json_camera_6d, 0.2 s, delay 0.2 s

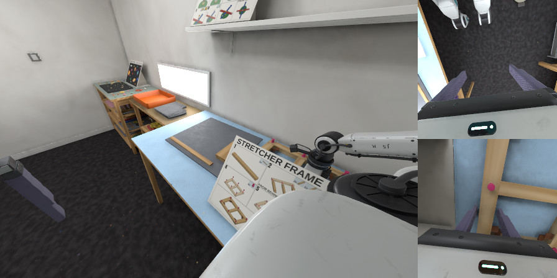R 381 223 584, 0 82 57, 73 -39 56, 59. L -331 166 219, 0 82 57, -71 41 -58, 128. Base. Head -45 35. Camera 1349, 0 -82 -57
{"right": {"position": [0.381, 0.223, 0.584], "rotation": [-0.680, -0.417, 0.603, 0.733, -0.390, 0.557], "gripper": 0.059}, "left": {"position": [-0.331, 0.166, 0.219], "rotation": [0.706, 0.407, -0.579, -0.708, 0.405, -0.579], "gripper": 0.128}, "base": [0.000, 0.000, 0.000], "head": [-0.784, 0.611]}

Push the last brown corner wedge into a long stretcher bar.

{"right": {"position": [0.389, 0.164, 0.564], "rotation": [-0.569, -0.470, 0.675, 0.823, -0.328, 0.464], "gripper": 0.059}, "left": {"position": [-0.331, 0.166, 0.219], "rotation": [0.706, 0.407, -0.579, -0.708, 0.406, -0.578], "gripper": 0.128}, "base": [0.000, 0.000, 0.000], "head": [-0.783, 0.611]}
